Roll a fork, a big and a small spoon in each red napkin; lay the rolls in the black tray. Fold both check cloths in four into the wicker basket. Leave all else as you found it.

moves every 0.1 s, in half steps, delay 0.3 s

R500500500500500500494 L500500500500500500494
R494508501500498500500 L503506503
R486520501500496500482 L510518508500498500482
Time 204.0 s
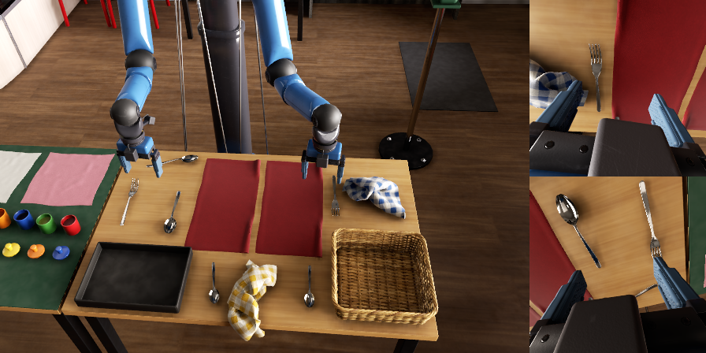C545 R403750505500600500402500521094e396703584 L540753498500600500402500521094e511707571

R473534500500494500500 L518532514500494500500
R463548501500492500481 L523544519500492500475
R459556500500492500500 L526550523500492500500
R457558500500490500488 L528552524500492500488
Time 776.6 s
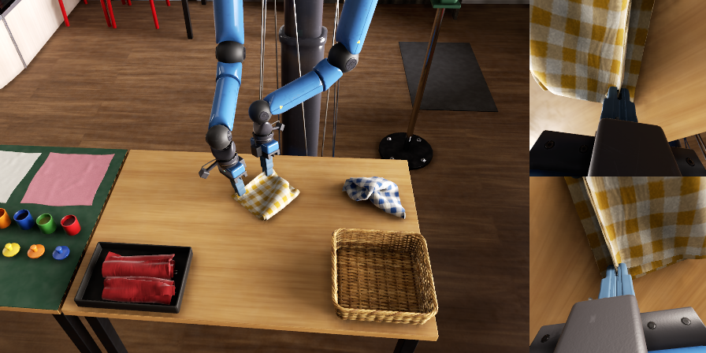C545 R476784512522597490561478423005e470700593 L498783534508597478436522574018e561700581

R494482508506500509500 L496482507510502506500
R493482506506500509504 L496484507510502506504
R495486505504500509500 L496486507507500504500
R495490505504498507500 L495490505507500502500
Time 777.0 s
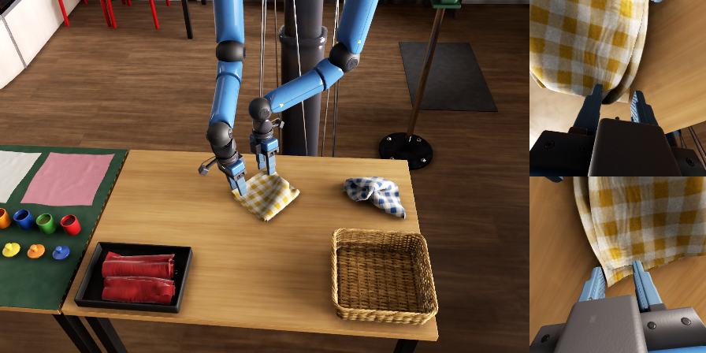C545 R475781513519598492561482423040e470700594 L497781535505598481436518575041e562700581

R495494505503498505500 L497496505505500503500
L497498505503500503500
hold
R500500500500500500503
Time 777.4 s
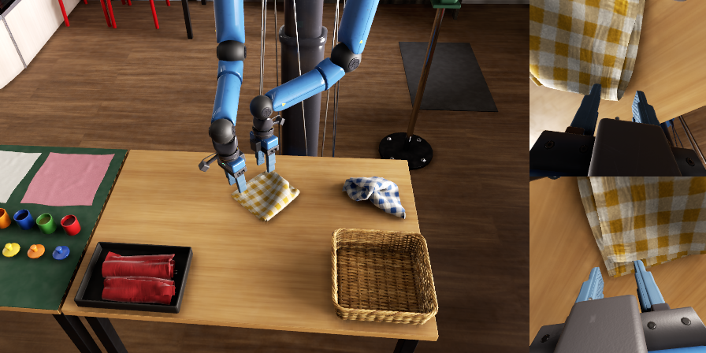C545 R473778515513599496563489423044e471700594 L496778537502599487436511576045e563700581

hold
hold
hold
hold
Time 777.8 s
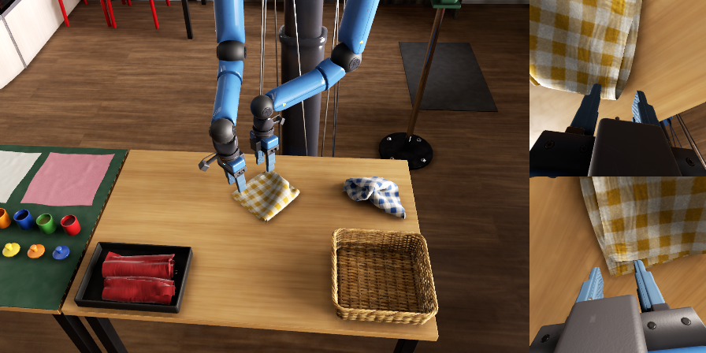C545 R473778515512599496563490423047e471700594 L496778537501599488436510576045e564700581

hold
R500504502 L500504500
R501512504 L500512500
R501518504500500502500 L500518500
R501520504 L500522502
R499520504 L500520502
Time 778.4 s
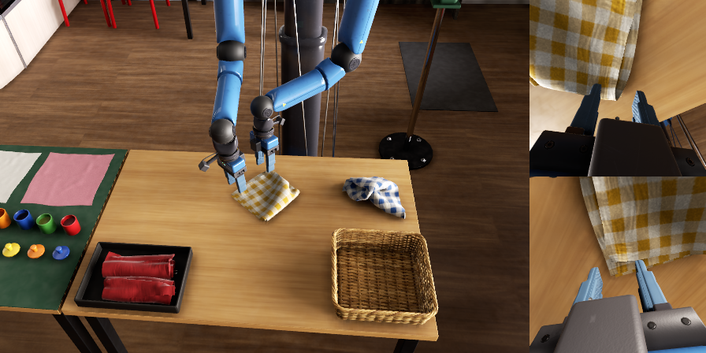C545 R473779515512599496563490423047e471700594 L496779537501599488436510576045e564700581

R499518504 L500516500502500500500
R500514502 L500512500
R500510502 L500510500
hold
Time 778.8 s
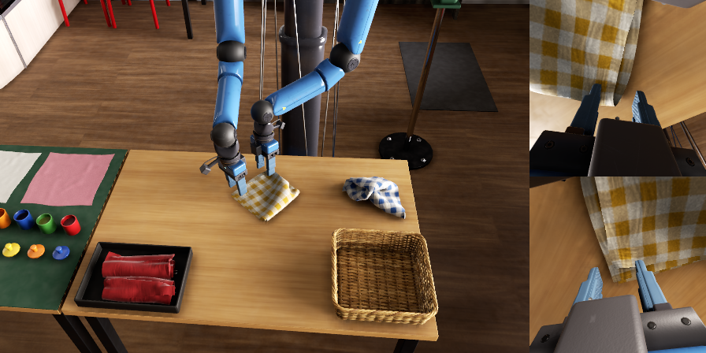C545 R473784516511599497563490423047e471700594 L496784537501599489436510576045e562700580

hold
hold
hold
R500502500 L500502500
R500506500 L500508500
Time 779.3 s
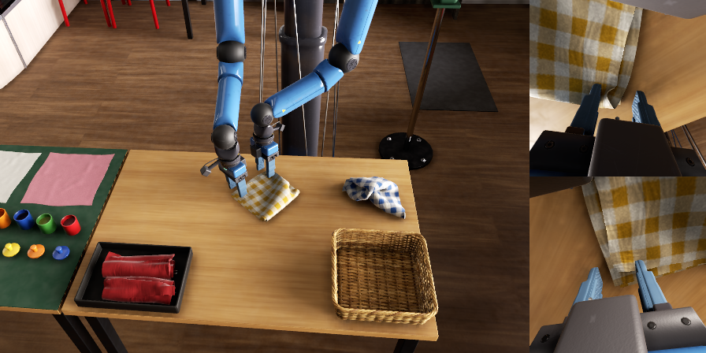C545 R473786516511599497563490423047e471700593 L496785537501599489436509576045e561700580

L500508500
R500502500
R500502500
R500502500 L500502500
R502502500498500500494 L502504500500500500494
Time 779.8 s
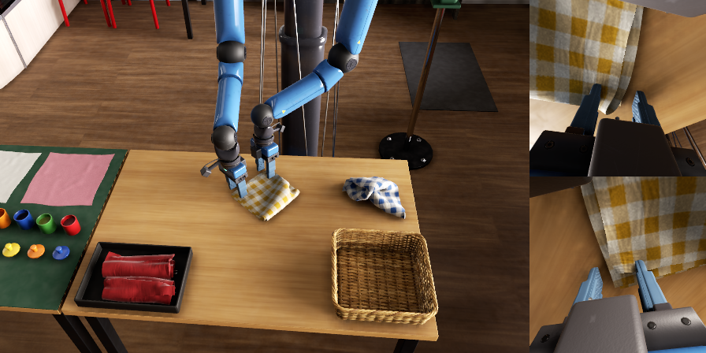C545 R473786516511599497563490423047e471700593 L496787537501599489436509576045e561699580

R505504497 L503502497
R505504495500500500487 L505502495500500498487
R507504494 L506502492
R508502490500500498491 L506502492500500500487
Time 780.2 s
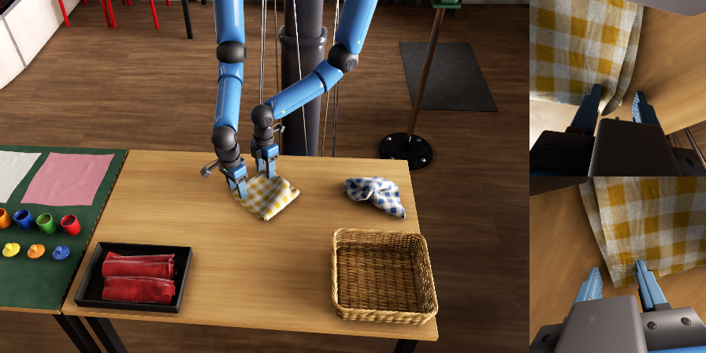C545 R473787516511599496563490423047e471700593 L496787537501599489436509576045e561699580

R508502492 L506500492
R506504492500500500493 L506502492500500500494
R505504495 L504506493
R505504497500500500492 L505508495500500500492
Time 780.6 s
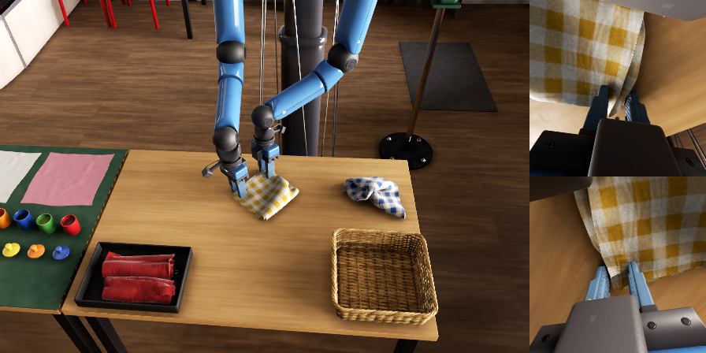C545 R475787515511599496563490423028e471700591 L497787536502599489436510576026e561699579

R505506495 L507508494
R504506493500500500494 L507510494500500500494
R506506492 L509508494
R506508492502500500495 L508510492500500500494
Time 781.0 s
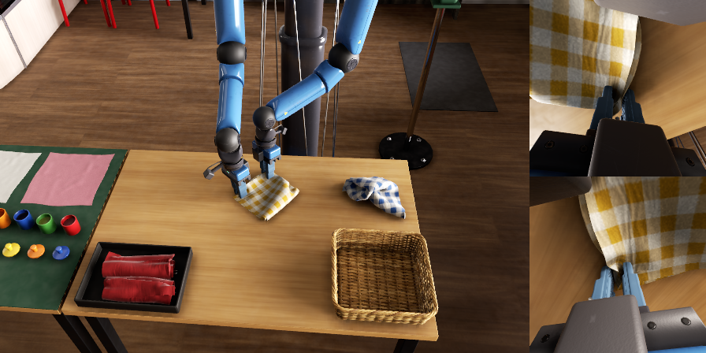C545 R476787514511599496563490423015e471700590 L498787535502599488436510576015e561699579

R506506492502500500495 L508510492502500500495
L509510496502500500500
R501506496
L504508499
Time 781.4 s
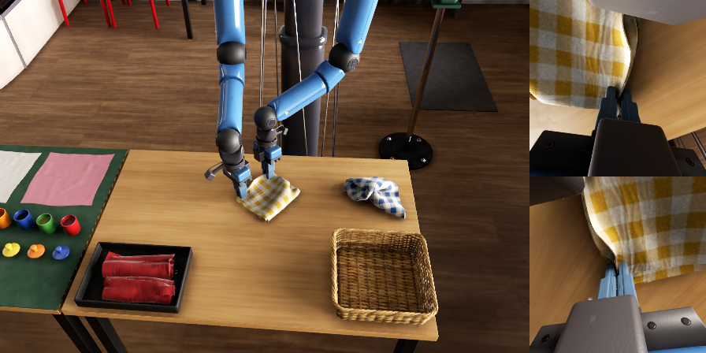C545 R477787512511599496563490423003e471699589 L499786534501599488436510576008e562699579

L504508499
hold
hold
R499502496502500501500 L504508499500500500500
R499496496503500503500 L503504497499500502500
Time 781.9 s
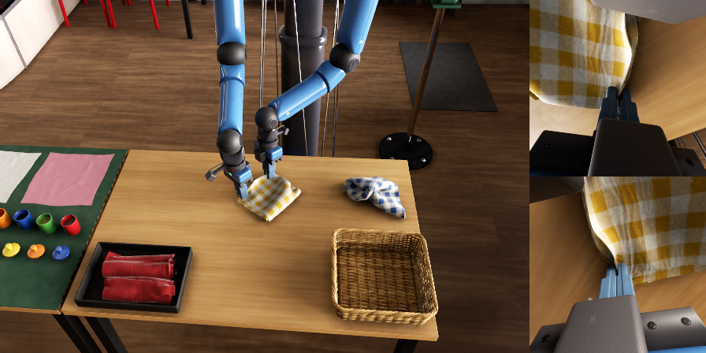C545 R477787512511599496563490423003e471699588 L500786533501599488436510576007e562700579

R501490494503500503500 L503502497499500502500
R502486491505500505500 L502500500497500503500
R504488491505500505500 L502500500497500505490
R506496492505500505500 L500502500497500505500
R506500492507500504500 L500502502497500505500
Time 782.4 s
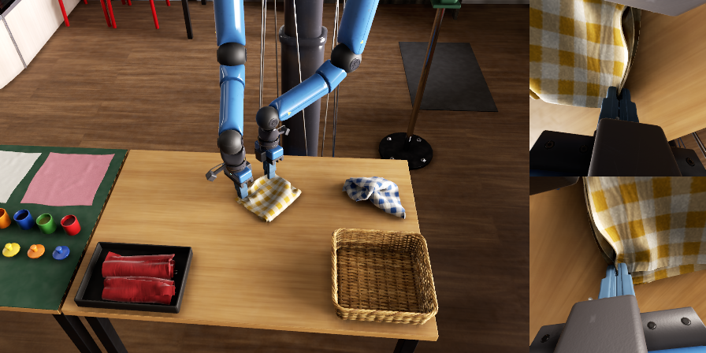C545 R477786511509600498563492423003e471699587 L500786533500599487436510576006e564700580

R508500490507500504500 L500502502497500505500
R508500490505500505500 L500502500497500503500
R506502492505498505500 L498502500499500502500
R504504493505500505500 L499502502499500502500
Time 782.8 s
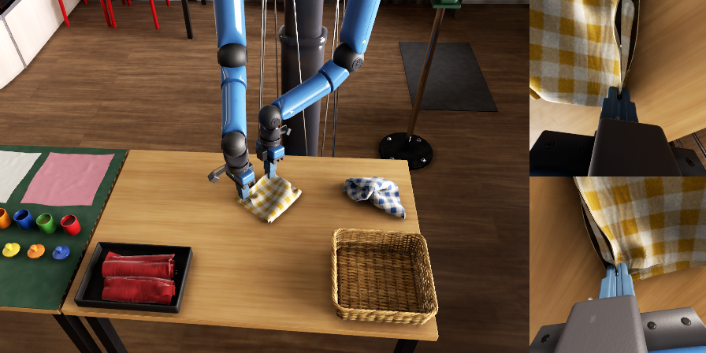C545 R479785509505600503564499423003e473698581 L500786533496599484436510576004e567700582

R505506495503500503500 L500504502
R503506495502500501500
R501506498502500501513
R497502503503500503500 L500502502
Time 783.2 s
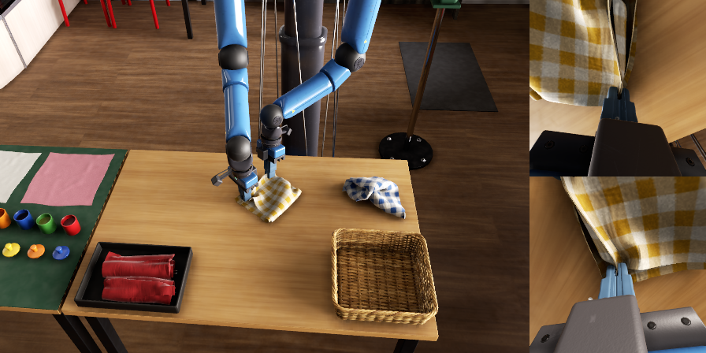C545 R480785507502600507564504423003e474696577 L500785533495598483435510576004e567701582

R491500506503500503526
R488498511 L500500502
R487498515500500502539
R487500515 L502498501
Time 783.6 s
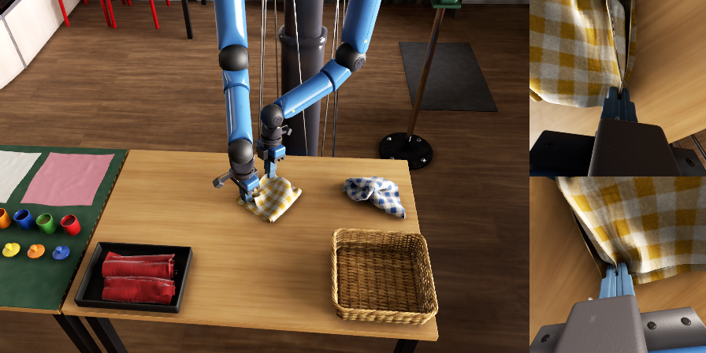C545 R480786508500600510564508423003e474695575 L500785533495598482435510576004e567701582

R489500513500500500540 L502496500
R494498508500500498527 L500496500
R497500505497500497500 L500494498
R499502502495500495500 L500492498500500498500
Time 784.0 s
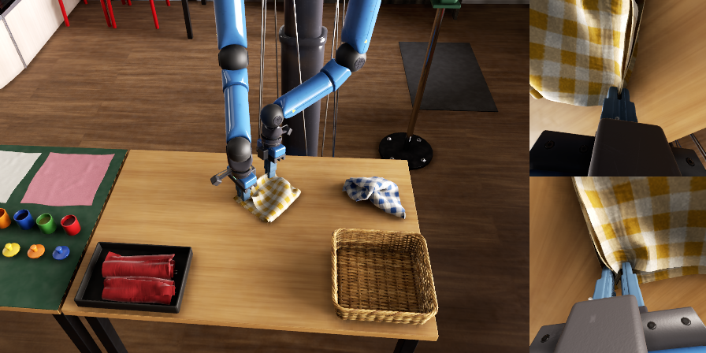C545 R478786510499599510564509423021e473696578 L500785533495598483435510576004e568701582

R500500500493500496500 L500492498
R500500500492500494500 L500490500500500498500
R500502502492500494500 L502490500
R500502500492502494500 L501490498500500498500
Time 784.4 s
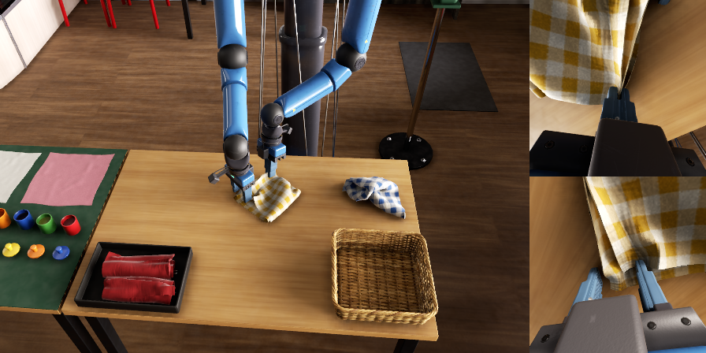C545 R477786511501600508564505423048e473698581 L500784532495598483435510576004e568701582

R500504500492502494500 L501490498
R500502500495500495500 L500490498500500498500
L500494500
hold
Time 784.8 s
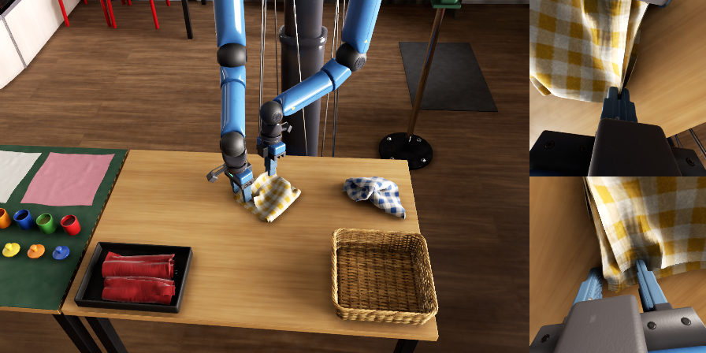C545 R477786511506600502564498423048e472699585 L501782532496598482436511576003e568701583

hold
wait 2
L503500497500500498500
L508502492497498497500
L510504489495498495500
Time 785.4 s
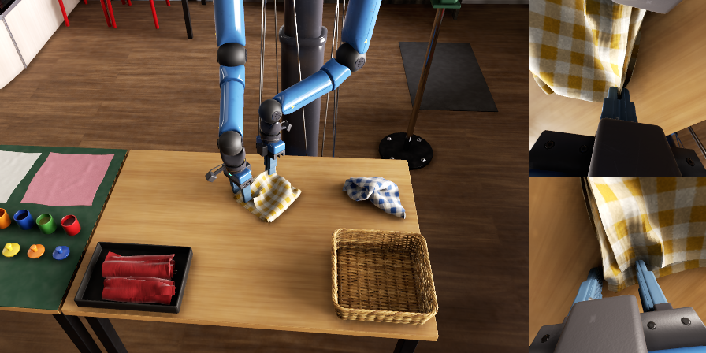C545 R477786511508600500563495423048e472699586 L500780532497598482436512576003e568701583

L512506489495500495500
L510506489495500495500
R500498500 L508506492495498495500
R500494500 L505508495495498495500
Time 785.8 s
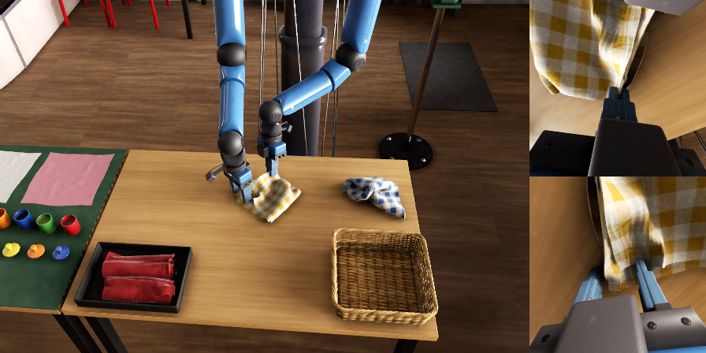C545 R477786511508600500563495423048e472699586 L502781530500598480435515575003e567701582

R500492500500500498500 L503510497495500497500
R500488500 L501510498
R500484500 L502508500500500498510
R500480502502500500500 L500504502
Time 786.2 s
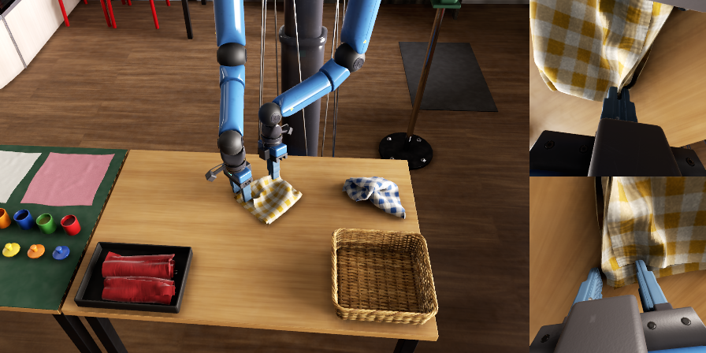C545 R477785511509600499563494423048e471699587 L504783528503597476436521574003e566700582

R502476500 L499500502498500500523
R501474498501500498500 L497498503
R501474498 L495496505500500500518
R503474497 L495488505502500500500
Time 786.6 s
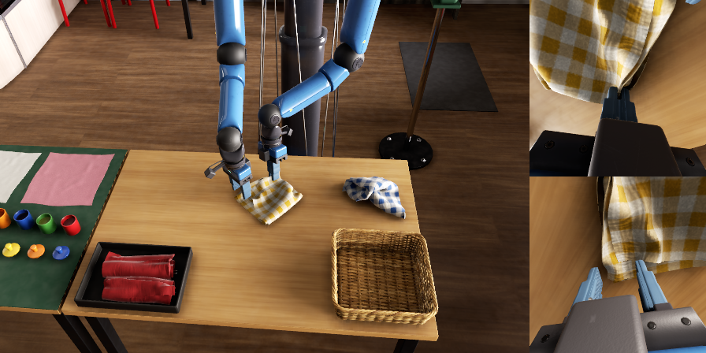C545 R477782512509600500563494423048e471699588 L504784528504597475436521574005e566700582

R505476495 L497478503504500501500
R504478493 L499468502507500502500
R506480492 L500462502507502502505
R510480491 L500464502509502502500
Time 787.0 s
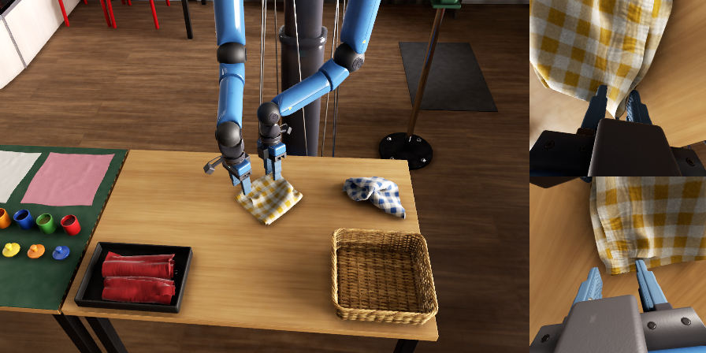C545 R477775511510599500563494423048e471699588 L503781529503597476436520574030e566700582

R512480489 L501468498509500502504
R514482482500500502500 L506470490509500502500
R521482474501500504500 L514472482511500502503
R527482469503500503500 L521474474511500502500
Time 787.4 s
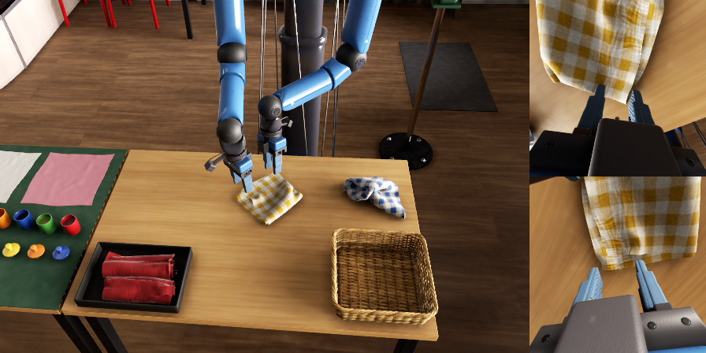C545 R479771508510600500563494423048e472699587 L503774530501598482436514575039e568701582

R530482464503500505503 L526476469509500502503
R530484464501500506500 L529480466509502502500
R531488466501500504500 L527484467509502502500
R527494469503500503500 L524490470507500502500
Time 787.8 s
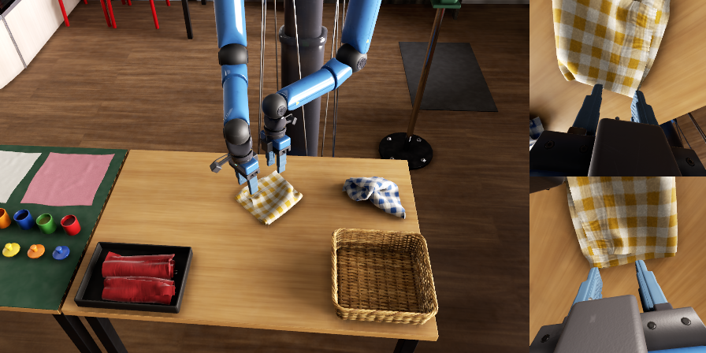C545 R485767502507600502564497423048e474697579 L507768524500600490436508576045e568701581

R522496472503500503500 L521496474506500501504
R521498474501498504500 L517500477506500501500
R519500477501500504500 L516500480504500501500
R520500479 L516500482504500501500
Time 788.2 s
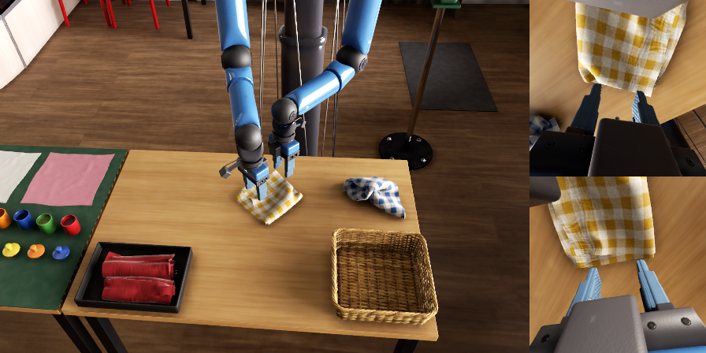C545 R490765495504600504564500423051e476694572 L512765518498600495436502577049e568700579

R520500479500500502500 L516500480504500501500
R518500479 L516500480504500501500
R516500480500500502500 L515502484504500501503
R512502483 L513504487
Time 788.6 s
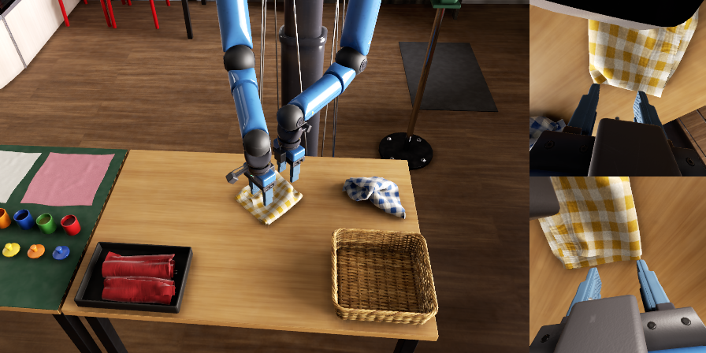C545 R495766489501600505564503423051e480689563 L516766513497600500437498577049e567700575

R511502487500500502500 L509502487502500501504
R508502492 L506500490
R505500495500500502500 L505500495502500500500
R501500498
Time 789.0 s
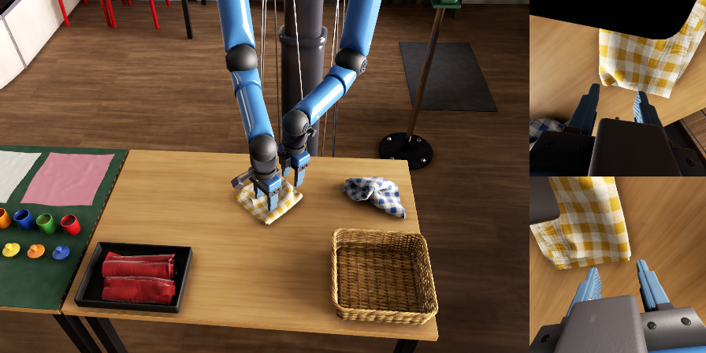C545 R497766485500600505564504423051e481687558 L518766509497600503437496577049e566699573

L500500500
hold
hold
hold
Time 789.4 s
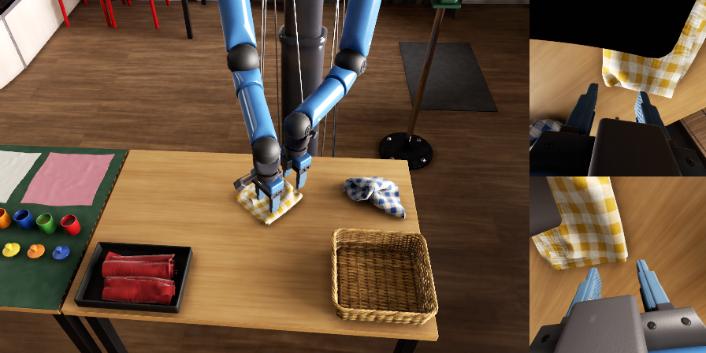C545 R498766484499600506564505423051e483685556 L519766508497600504437495577053e566699572

hold
R500504502 L500504500
R500518502e500518500 L500518500e500518500
R500534500e500536500 L500534500e500536500
R500542500e500542500 L500542502e500544502
R500540498e500540498 L500540500e500540500
R500532500e500538500 L500532500e500538500
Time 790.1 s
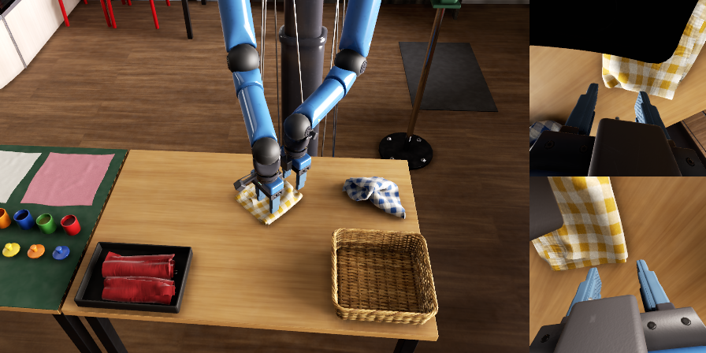C545 R499768484499600506564505423051e483686556 L519768508497600504437495577053e566700571

R500516500e500524502 L500516500e500522500
hold
hold
R500500502
